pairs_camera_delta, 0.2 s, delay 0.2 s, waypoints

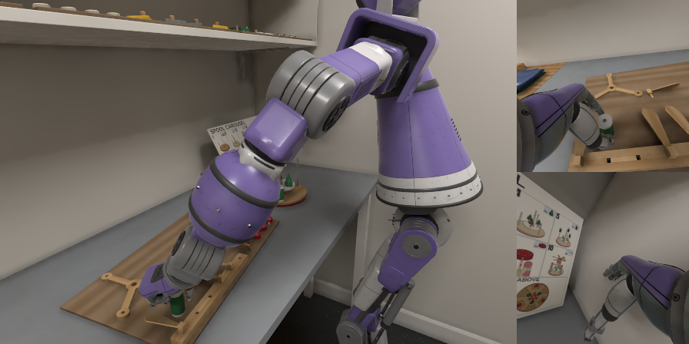R 197 -168 1455, -1 72 69, -13 -69 71, 96, tips 15 -12 123, 21 106 124, 4 106 125, -13 107 122. L -175 259 630, 10 74 67, 99 1 -16, 26, tips 15 -18 124, 15 -76 126, 6 -43 74, -10 -40 66. Base. Camera 501, -4 -94 -33

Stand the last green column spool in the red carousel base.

R: position x=+1 y=+0 z=+0 thumb thumb_x=+0 thumb_y=+0 thumb_z=+0 index index_x=+0 index_y=+0 index_z=+0 ring ring_x=+0 ring_y=+0 ring_z=+0 | L: position x=+0 y=+0 z=+0 rotation rx=+0.0 ry=+0.2 rz=+0.7 grip=-1 thumb thumb_x=+0 thumb_y=+0 thumb_z=+0 index index_x=+0 index_y=+0 index_z=+0 middle middle_x=+0 middle_y=+0 middle_z=-1 ring ring_x=+0 ring_y=+0 ring_z=+0 | base forward=+0 left=+0 turn_left=+0.0
